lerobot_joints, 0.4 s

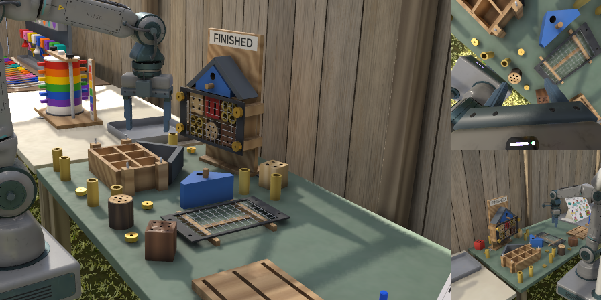R joints 8 -9 -3 114 0 75 -57, 379 -59 238, 0 1 -100, 73 -68 0, 78. Torso joints 361. Base. Camera -269 -1219 597, 58 76 -30, 80 -60 3
{"j1.pos": 7.8, "j2.pos": -9.4, "j3.pos": -2.5, "j4.pos": 113.9, "j5.pos": -0.1, "j6.pos": 75.4, "j7.pos": -57.5, "grip.pos": 71, "t1.pos": 361.0, "forward.pos": 0.0, "left.pos": 0.0, "turn_left.pos": 0.0}

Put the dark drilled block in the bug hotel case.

{"j1.pos": 13.6, "j2.pos": -9.6, "j3.pos": -13.0, "j4.pos": 118.0, "j5.pos": -2.4, "j6.pos": 70.9, "j7.pos": -74.3, "grip.pos": 71, "t1.pos": 361.0, "forward.pos": 0.0, "left.pos": 0.0, "turn_left.pos": 0.0}
